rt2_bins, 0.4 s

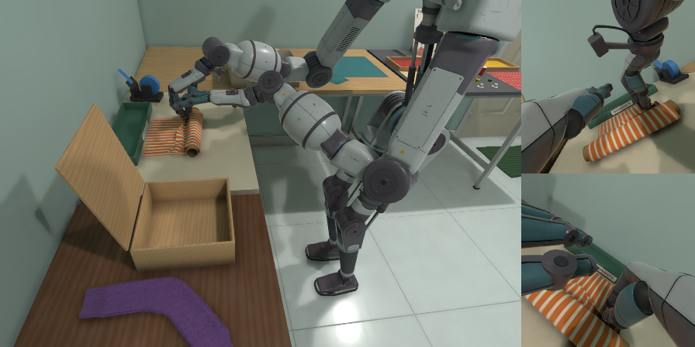R 694 -194 827, 8 8 -99, 98 18 9, 0, tips 18 50 153, 26 62 154, 6 60 154. L 597 -79 854, 47 -6 -88, -89 -3 -46, 32, tips 77 -126 92, 38 -175 122, 6 -183 133. Base. Camera 555 830 1384, -13 -76 -64, -99 12 6

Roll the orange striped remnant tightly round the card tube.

0 128 128 128 128 128 128 255 128 128 128 128 128 128 128 128 128 128 128 128 128 128 128 149 145 137 127 128 128 128 128 126 125 128 128 128
